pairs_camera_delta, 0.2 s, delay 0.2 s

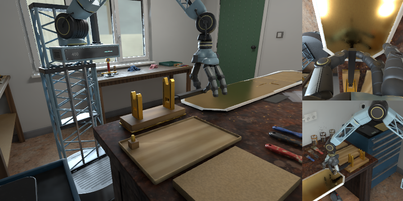R 238 -59 848, 2 96 28, 56 22 -80, 17, tips 0 -23 175, 30 95 176, 0 18 178, -30 95 176. Camera 1203, -4 -95 -32

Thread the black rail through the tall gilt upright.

position x=-30 y=+8 z=-20 rotation rx=-0.1 ry=+0.0 rz=+0.0 grip=-15 thumb thumb_x=+0 thumb_y=+21 thumb_z=-8 index index_x=+0 index_y=+0 index_z=+0 middle middle_x=+0 middle_y=-31 middle_z=-16 ring ring_x=+0 ring_y=+1 ring_z=+0
